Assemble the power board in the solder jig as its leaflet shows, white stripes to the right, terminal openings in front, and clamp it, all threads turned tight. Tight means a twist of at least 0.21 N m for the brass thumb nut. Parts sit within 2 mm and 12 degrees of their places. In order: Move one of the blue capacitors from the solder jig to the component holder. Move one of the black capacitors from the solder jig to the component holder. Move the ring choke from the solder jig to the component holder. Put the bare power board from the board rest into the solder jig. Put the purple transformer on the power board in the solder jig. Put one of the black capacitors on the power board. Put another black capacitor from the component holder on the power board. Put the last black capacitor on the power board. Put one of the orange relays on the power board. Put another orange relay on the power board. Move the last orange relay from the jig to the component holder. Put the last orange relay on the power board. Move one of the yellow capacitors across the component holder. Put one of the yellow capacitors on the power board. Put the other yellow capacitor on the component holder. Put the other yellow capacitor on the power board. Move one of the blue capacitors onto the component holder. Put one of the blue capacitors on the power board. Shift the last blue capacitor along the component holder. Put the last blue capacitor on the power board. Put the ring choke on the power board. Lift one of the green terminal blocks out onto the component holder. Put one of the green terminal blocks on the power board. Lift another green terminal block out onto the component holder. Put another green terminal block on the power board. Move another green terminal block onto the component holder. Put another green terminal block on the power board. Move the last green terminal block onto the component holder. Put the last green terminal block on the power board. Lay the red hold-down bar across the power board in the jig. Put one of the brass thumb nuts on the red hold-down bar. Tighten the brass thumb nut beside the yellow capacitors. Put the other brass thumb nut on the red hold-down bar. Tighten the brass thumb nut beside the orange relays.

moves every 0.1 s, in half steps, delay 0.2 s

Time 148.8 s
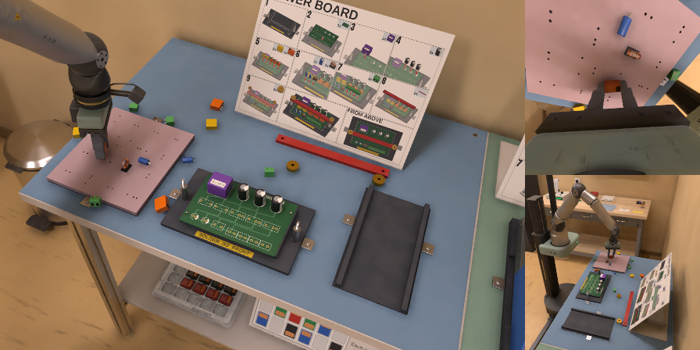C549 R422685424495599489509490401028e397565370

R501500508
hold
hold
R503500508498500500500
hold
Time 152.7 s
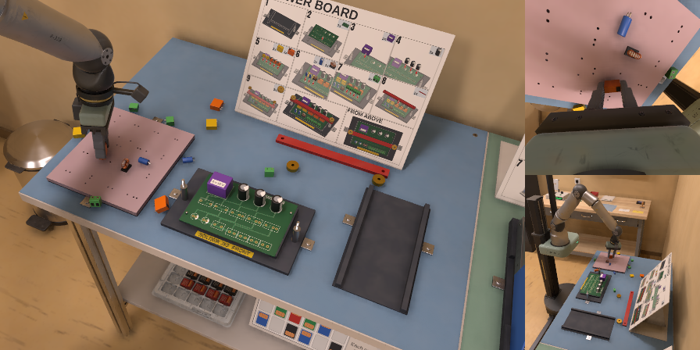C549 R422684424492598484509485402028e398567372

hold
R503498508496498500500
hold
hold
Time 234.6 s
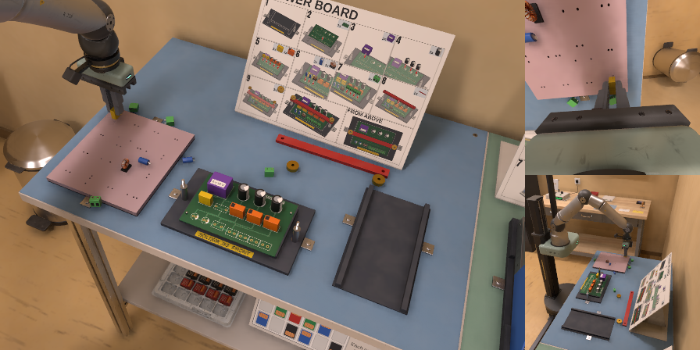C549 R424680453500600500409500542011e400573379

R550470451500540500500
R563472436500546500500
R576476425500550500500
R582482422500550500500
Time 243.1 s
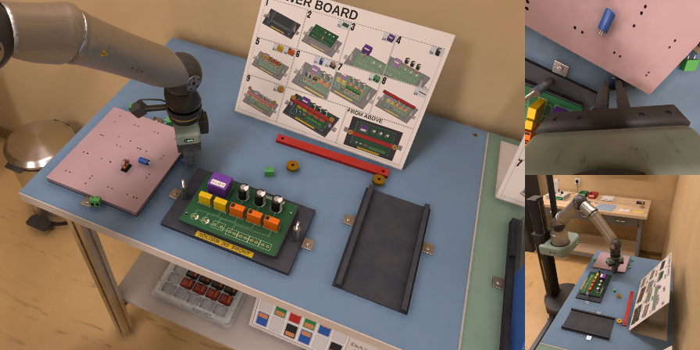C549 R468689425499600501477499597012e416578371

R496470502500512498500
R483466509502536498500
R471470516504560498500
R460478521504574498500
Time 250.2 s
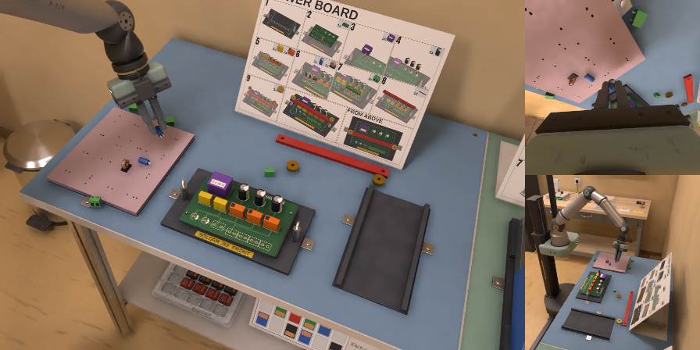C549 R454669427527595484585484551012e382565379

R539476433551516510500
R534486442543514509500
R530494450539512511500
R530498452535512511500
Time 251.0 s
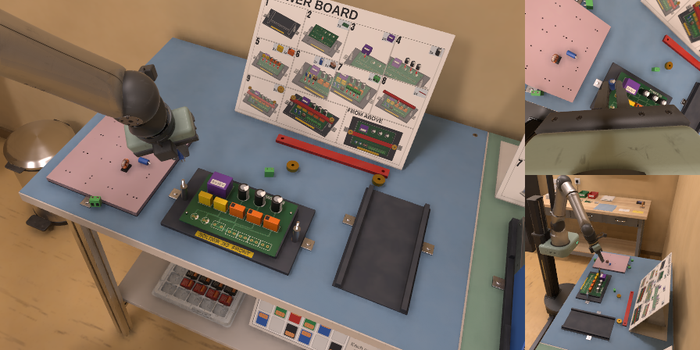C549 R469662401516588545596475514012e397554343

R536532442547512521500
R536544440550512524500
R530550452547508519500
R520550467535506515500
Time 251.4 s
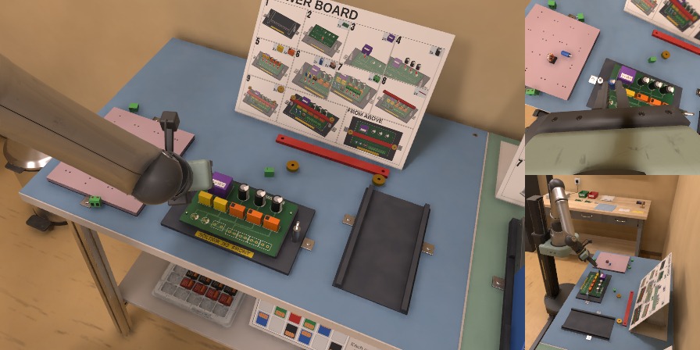C549 R477667388510570570599488499012e414561332

R509542483523504512500
R503534492514502507500
R502524496508502505500
R500516500
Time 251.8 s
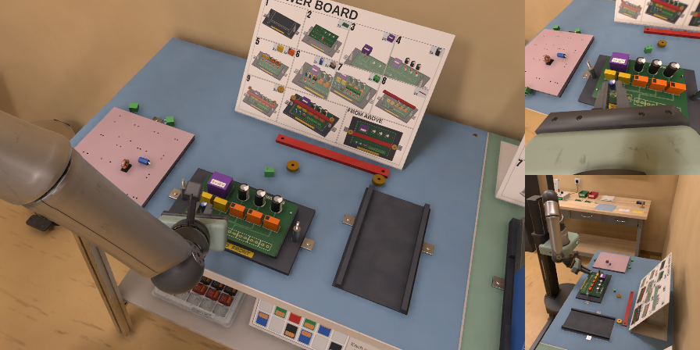C549 R480677382506552585600499493012e428572326

hold
hold
R500500500
hold
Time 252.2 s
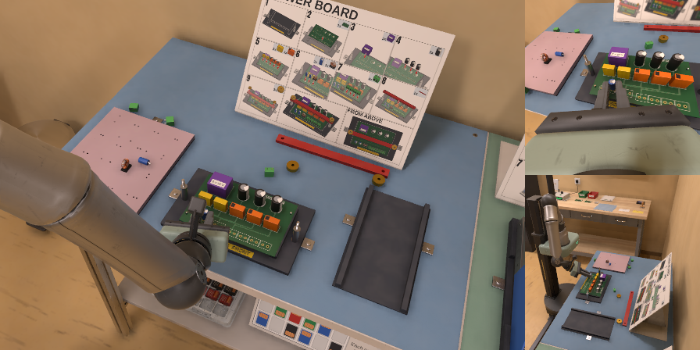C549 R481680382506550586600501492012e430574325

hold
R500502500500506500500
R500504500502512500500
R498504500
hold
R500504500
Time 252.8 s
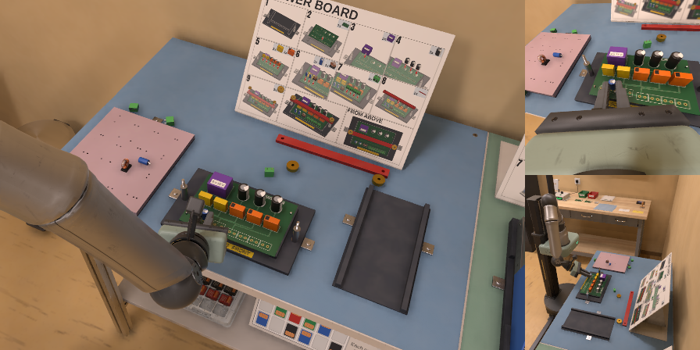C549 R480681382510550586599501487012e429573325

hold
R500504500
R500504500
hold
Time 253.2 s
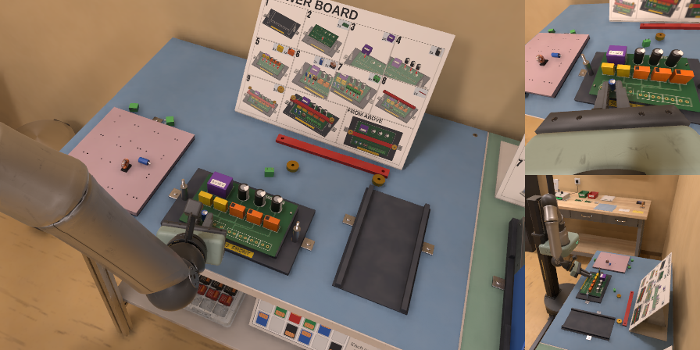C549 R480681382511550586599501487012e430574325

hold
hold
R500504500
hold
R500504500
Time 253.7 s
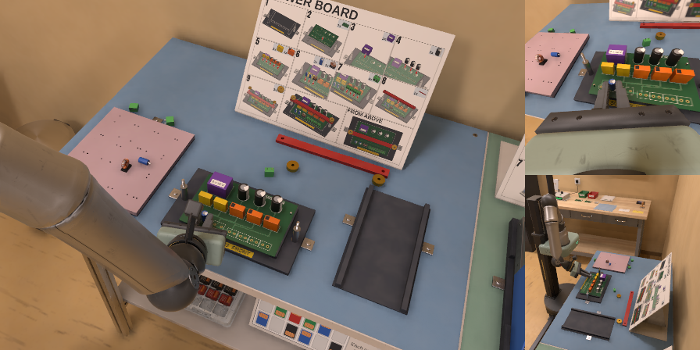C549 R480682382511550586599501487012e430574325

R500504500
hold
R500502500498500500510
hold
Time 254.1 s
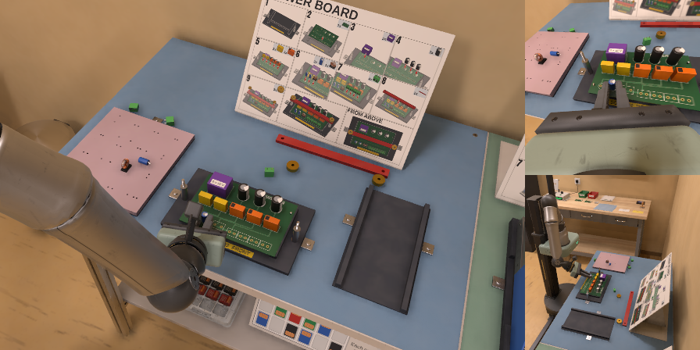C549 R480683382511550586599501487012e431574325

R500500500
hold
hold
hold
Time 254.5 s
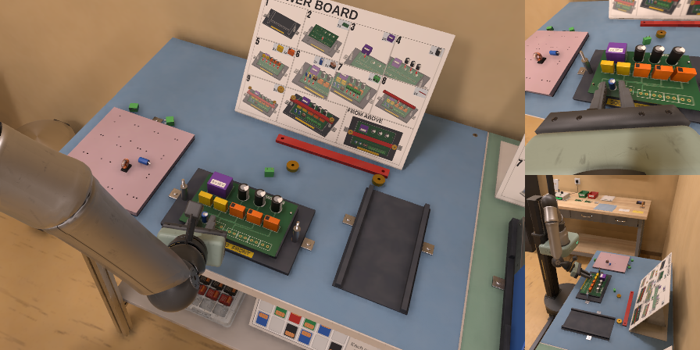C549 R480683382511550586599501487022e430574325

R500496500
R500488500
R500480500
R500472500500500498500
R498466504493496491500
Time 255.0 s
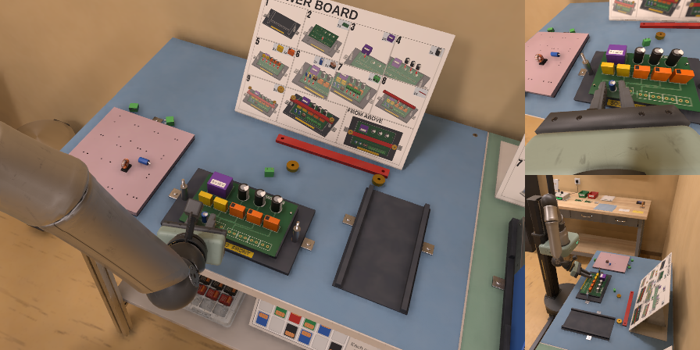C549 R480681382511550586599501487022e430573325

R489466511483490485500
R476470526472482478500
R465474538462474473500
R452478551456466469500
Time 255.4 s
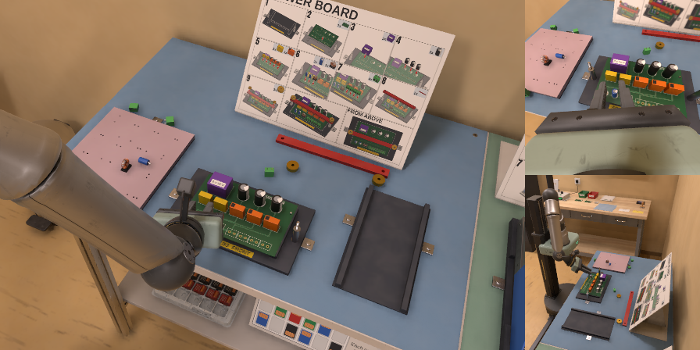C549 R479674384511557581599492493022e423567327

R444486558454462469504
R441492562454458473500
R443494564454456475500
R445500560455456479500
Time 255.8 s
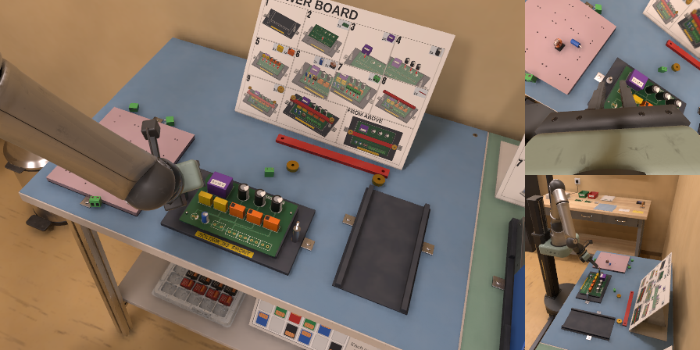C549 R468670395507579561593472525026e408558337

R446506558459456483500
R448510556459454487500
R448516556457452491500
R452522551458454495500
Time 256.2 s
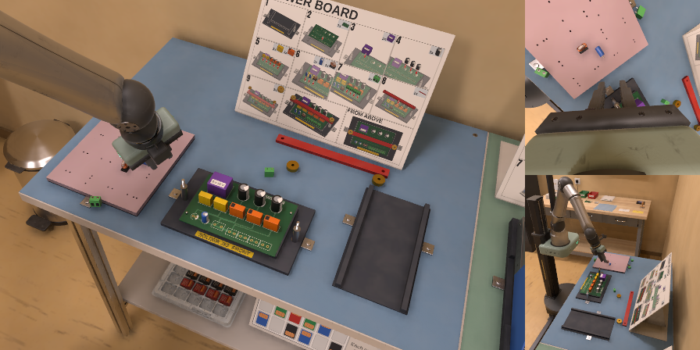C549 R456670408504594534573474564026e397555349

R461526541464456497500
R474526526474466500500
R487526513482476501500
R496520506490486499500
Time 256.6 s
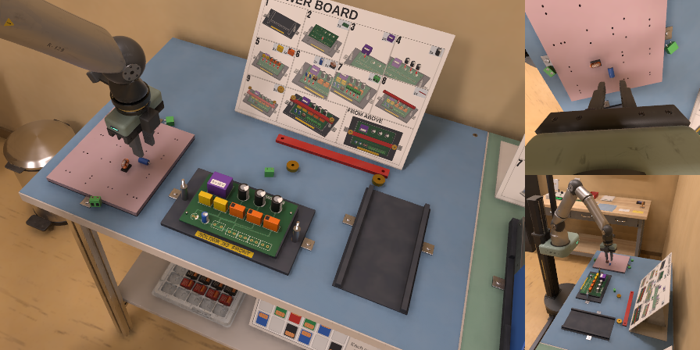C549 R445676419500600505543496590026e393562367

R498514502496496500500
hold
R500502500
hold
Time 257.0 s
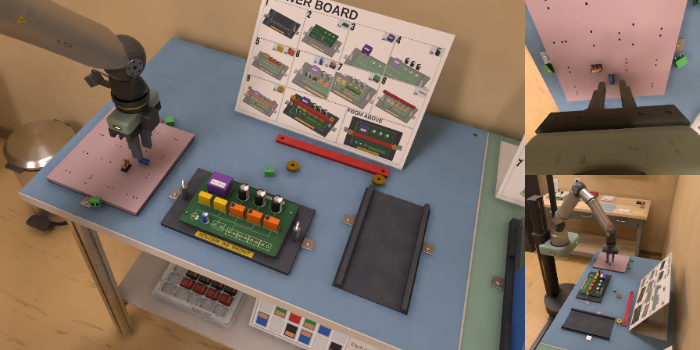C549 R445679420500600500538500593026e394564371

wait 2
R498508498502500500500
R498516498504500498500
R498524498504500498500
R498530500
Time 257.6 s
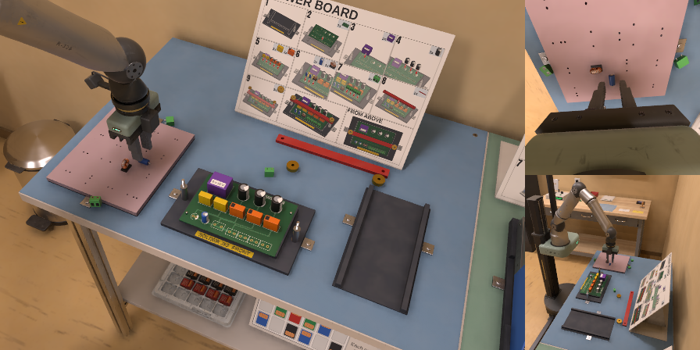C549 R445681420501600502538498593026e394564371

R500524500
R500512500
R500504500
hold
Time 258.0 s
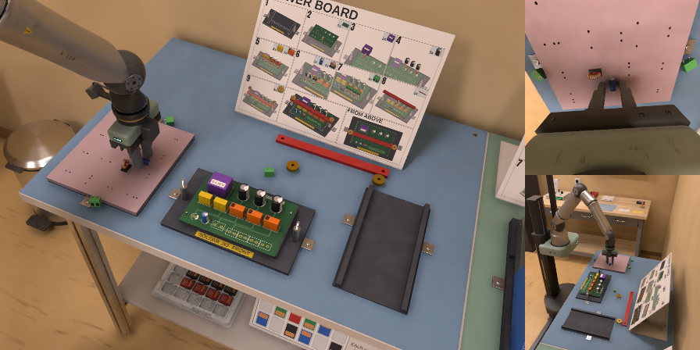C549 R444686420501600502538497593026e396566372

R502500500500500500474
hold
R500500500
hold
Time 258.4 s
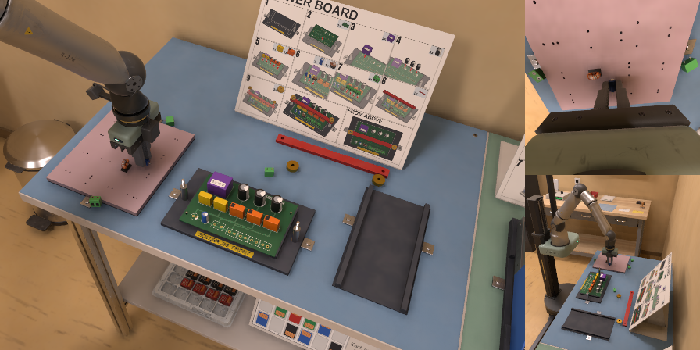C549 R445686420501600502538497593012e396566372

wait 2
R500496500
R500488500
R500480500
R500472500
R502464504498498500500
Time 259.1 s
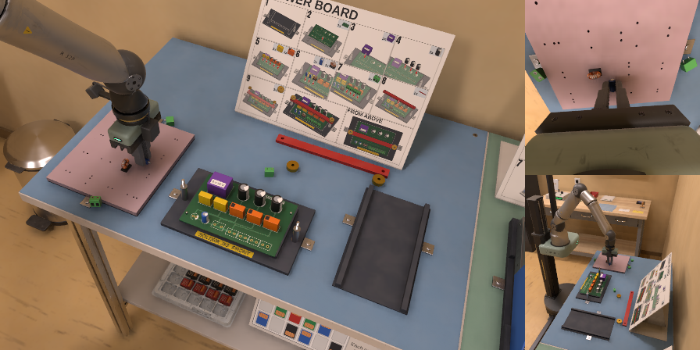C549 R445684420501600502538497593011e395565371

R505462512494496502500
R512472531488494505500
R520488550483492507500
R522514556481492509500
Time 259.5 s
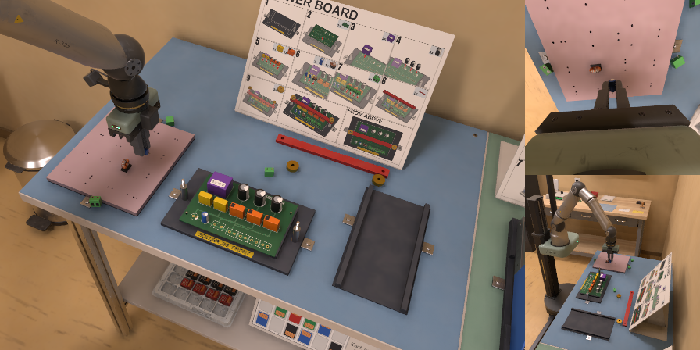C549 R445676422500600499536501593011e394565372

R520532552481492509500
R513536535488494505500
R505532516494498502500
R502522504
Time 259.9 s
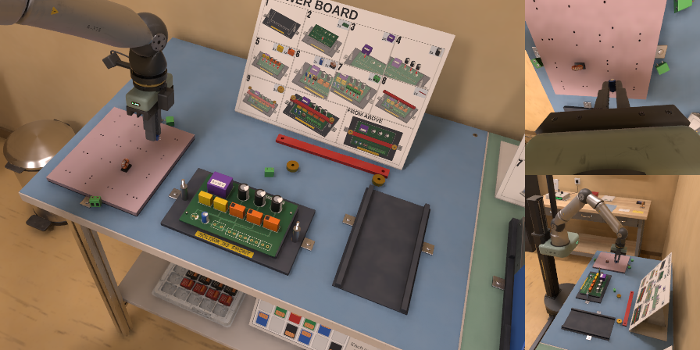C549 R450680433494599485530516594011e400578385

R502514502
R500506498
hold
hold
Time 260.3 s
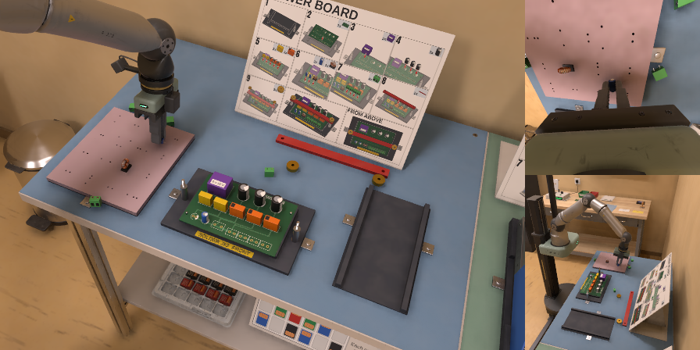C549 R450684434494598484529517594011e401580386

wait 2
R500502500498498502500
hold
R500506502496500502500
R500506500494502504500
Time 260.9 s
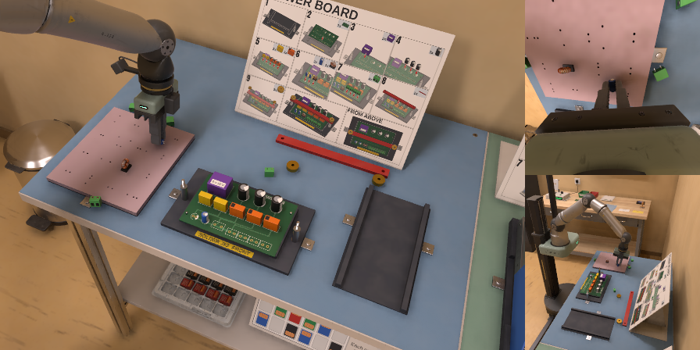C549 R450684434494598483529518594011e401581386

R502506500494500504500
R502504500496500502500
hold
R500502500500500500510
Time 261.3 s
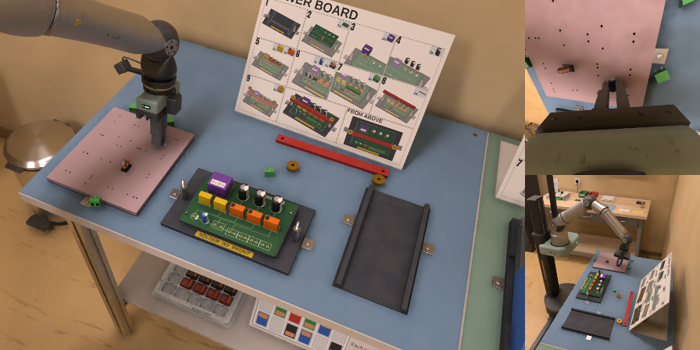C549 R451686434491597479528522593011e402584388

R500502500500500500506
hold
hold
hold
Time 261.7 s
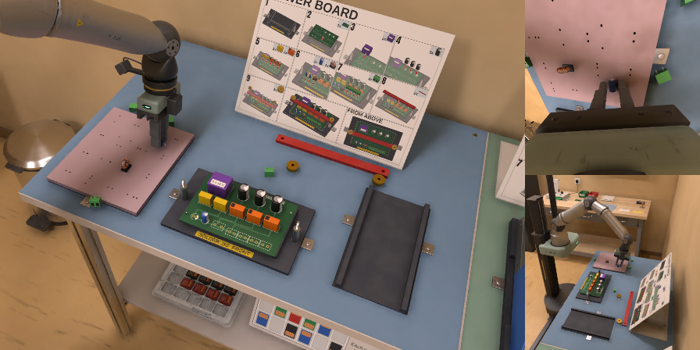C549 R450686434491597478529523593018e402584389

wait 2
R500494502
R500488502
R502478504
R502470504500500494500
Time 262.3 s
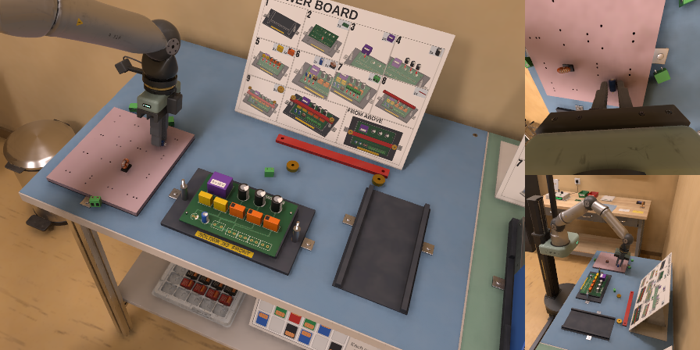C549 R450685434491597479529523593017e402584388

R500462502501498480500
R498456498505494464500e443448482
R498468496506494446500e419444486
R498486496505494436509
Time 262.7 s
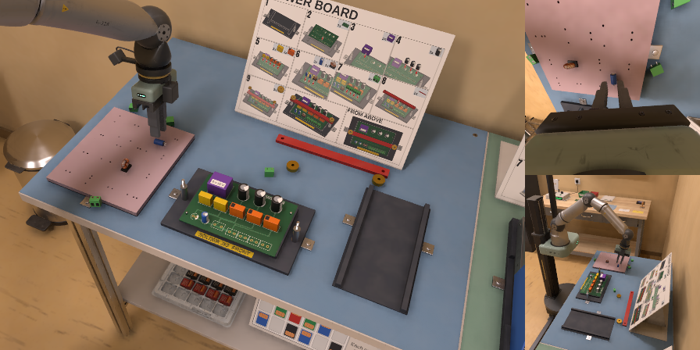C549 R451678435502598479530519594017e398580387

R496504500504494446500
R498514500503494460500
R502518498502496478500
R500514500501498490500
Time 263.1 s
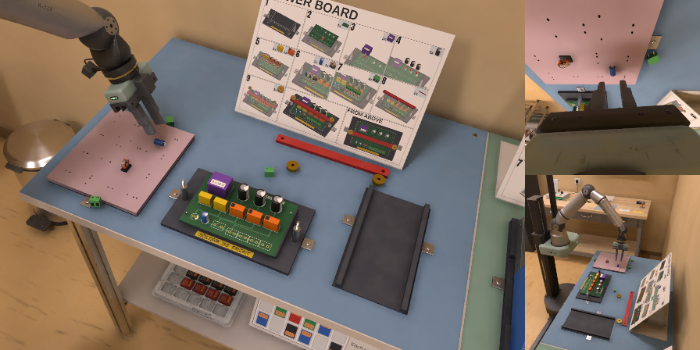C549 R450676434544588485530502595026e376571388

hold
hold
hold
hold
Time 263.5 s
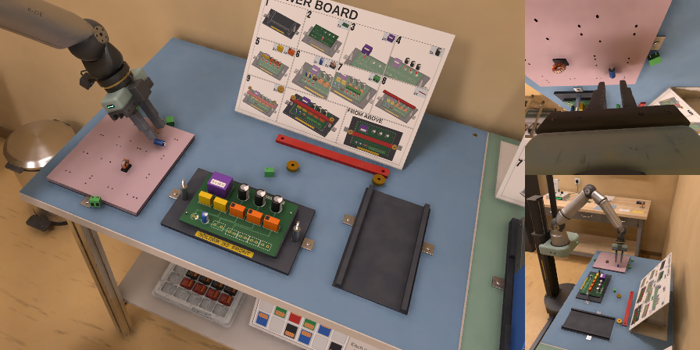C549 R450678434548586485529500596026e374572389

hold
R500510502500502502500
R498518502498502502500
R500526500
R498530500
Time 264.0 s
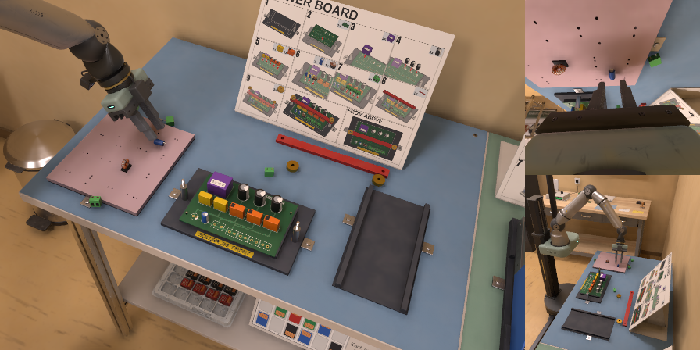C549 R450680434547587484530501595026e375574390

R500524500
R500514500
R500506500
hold
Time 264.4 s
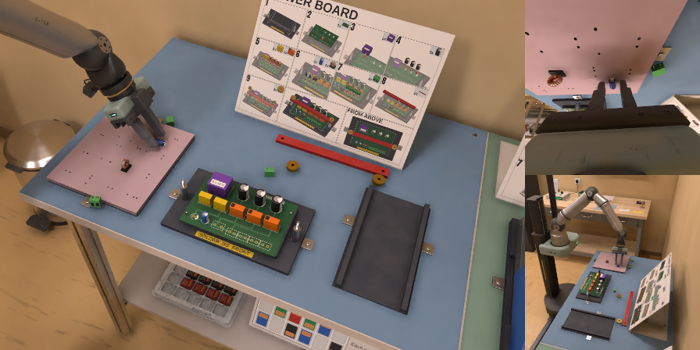C549 R450685434547587484530501595026e375576393

R500500500500500500474
hold
hold
hold
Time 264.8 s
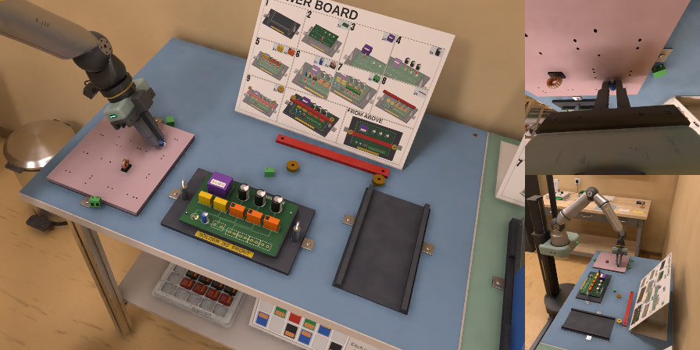C549 R450685434547587484530501595012e375576393

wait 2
R500494500
R500488500498496500500
R500478498492490499500
R502470494486482501500
R507458486478466500500
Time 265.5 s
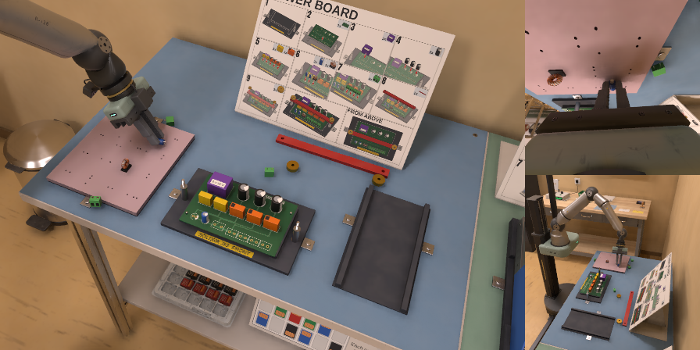C549 R450684434548586484529502596011e375576392

R512450477468452502500
R514450467460446501500
R521458461458444501500
R523466458456442503500
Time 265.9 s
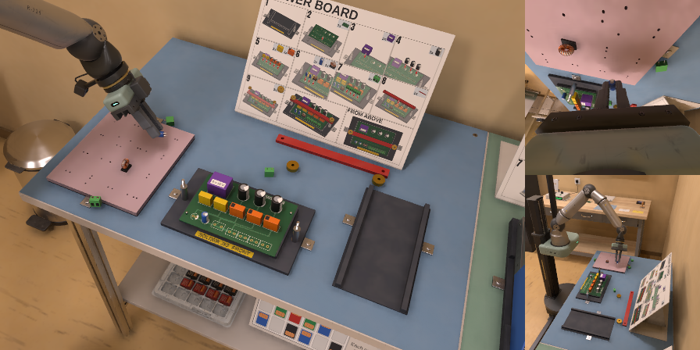C549 R452674430552583482499522597011e375569386

R523472456454442505500
R521478453452444504500
R524482452450446504500
R523486454450446504500
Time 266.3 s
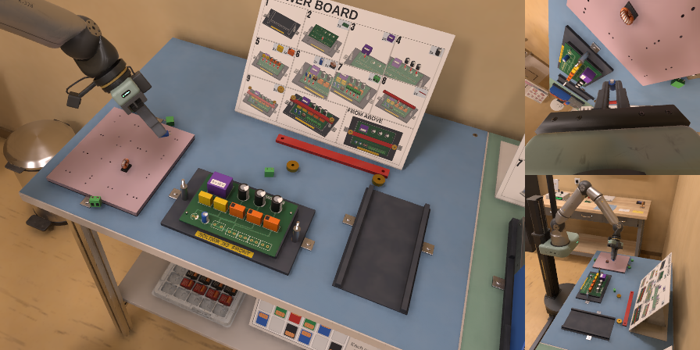C549 R456667422558578479462549579011e376565380

R524490452449448506500
R524492452447450506500
R524496452445450506500
R526500452445450506500
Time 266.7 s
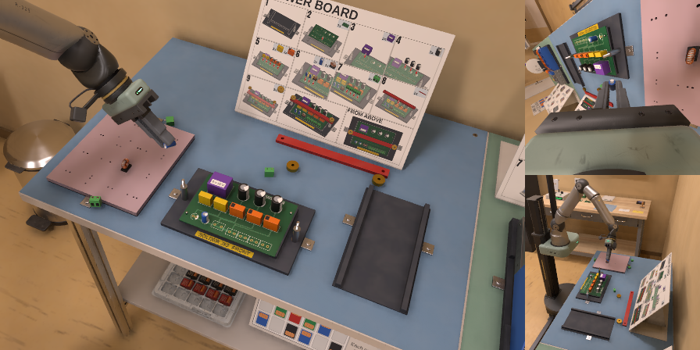C549 R462664410566571475434570526011e378561375

R526502452445452508500
R523506454443454508500
R521510453441456508500
R521514453441458510500
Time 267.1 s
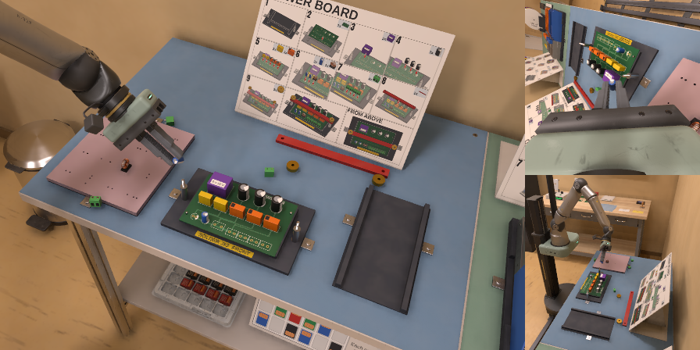C549 R467664401571565473430567477011e379561373

R521516457441458510500
R519524461441460510500
R517530465441462510500
R514536475447468510500
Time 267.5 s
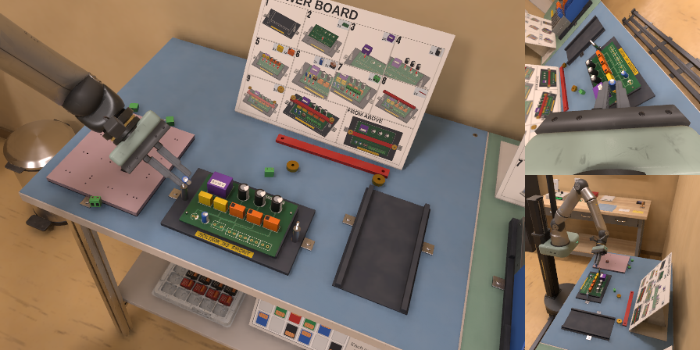C549 R472666390576557470442540429011e381562375

R507542484457474509500
R502538494476486504500
R500532498
R500522500
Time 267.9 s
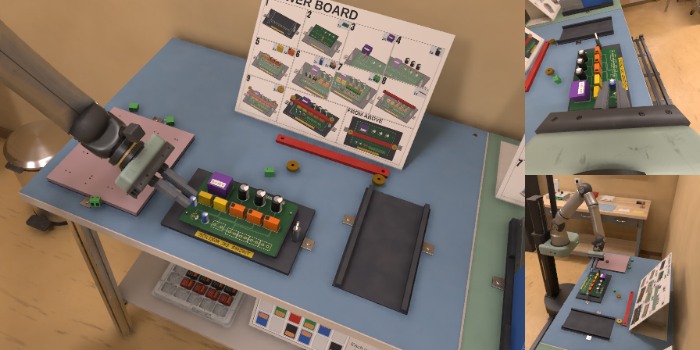C549 R475676384580550468462501407011e385570384

R500514500
hold
R500502500
hold
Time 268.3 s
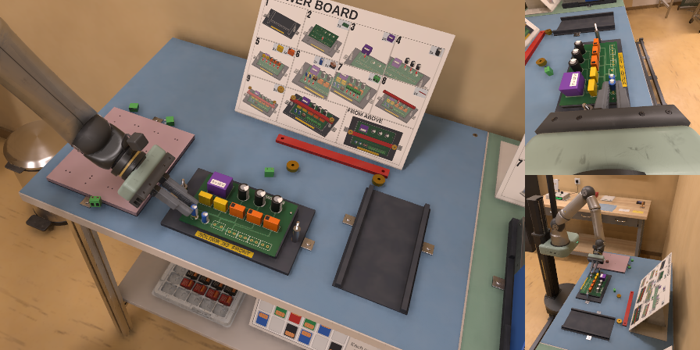C549 R475680384581550468463500407011e386572386

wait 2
R500502502500498500500
R500506502500496500500
hold
R500504500
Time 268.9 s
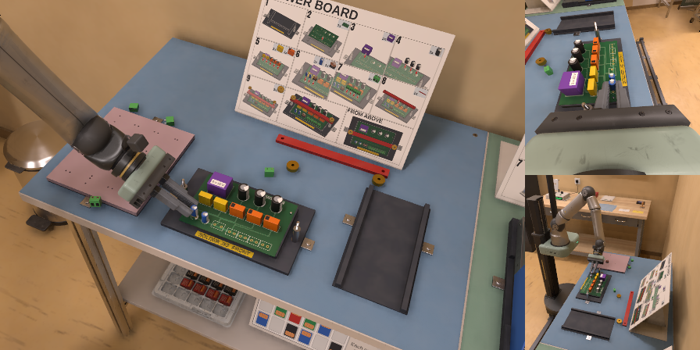C549 R475680385581550469464500407011e386573386

R500504500
R500504500
hold
R500502500
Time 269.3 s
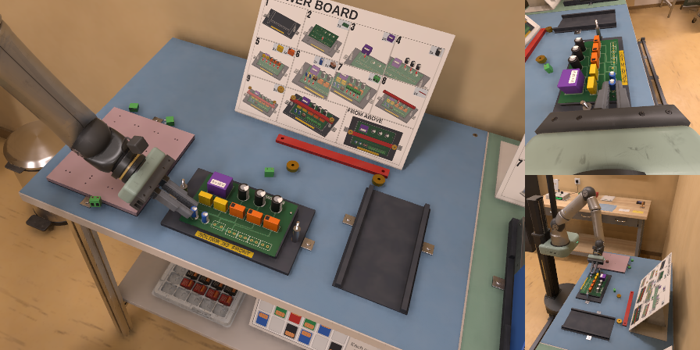C549 R475681385581550469464500407011e386573387

hold
hold
R500502500
hold
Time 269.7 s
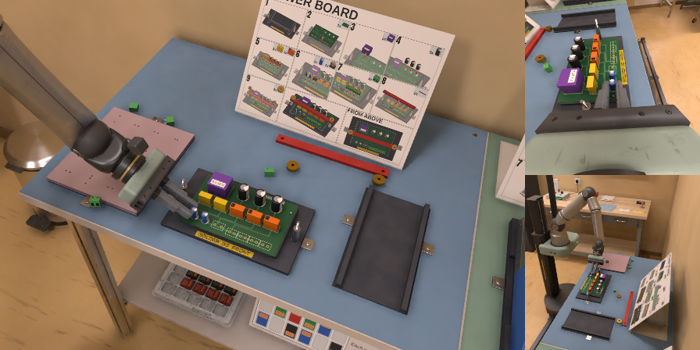C549 R475682385581550469464500407011e386573387

R500504500
hold
R500502500
R500502500500500500510
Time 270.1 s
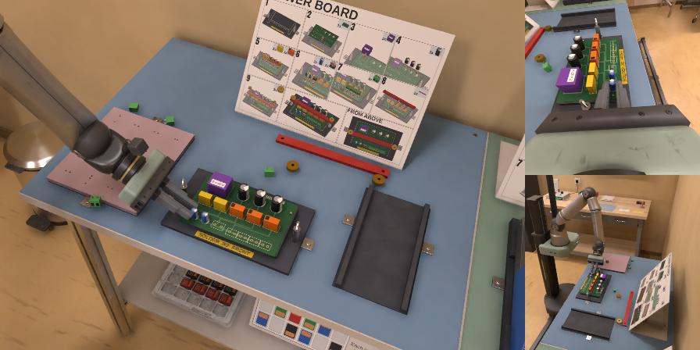C549 R475682385581550469464500407011e386574388

hold
hold
hold
hold
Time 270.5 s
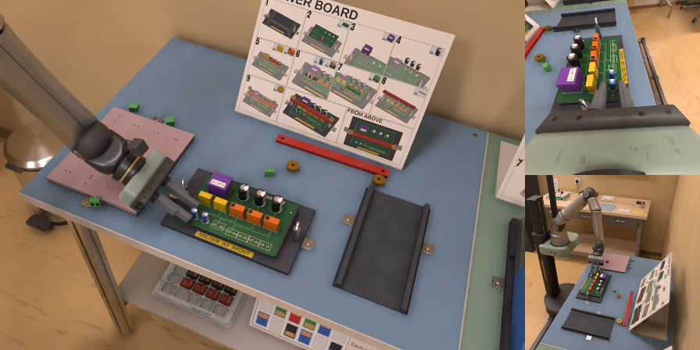C549 R475683385581550469464500407021e386574388

hold
R500494500
R500488500
R500478500
R500472500502500500500
R496464502510504503500
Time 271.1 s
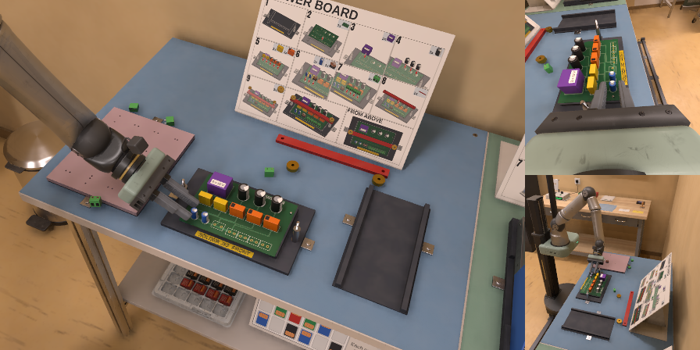C549 R475680385581550469464500407021e386572386

R490460505520512507500
R477458516533522512500
R464458529545532517500
R453464541551540520500
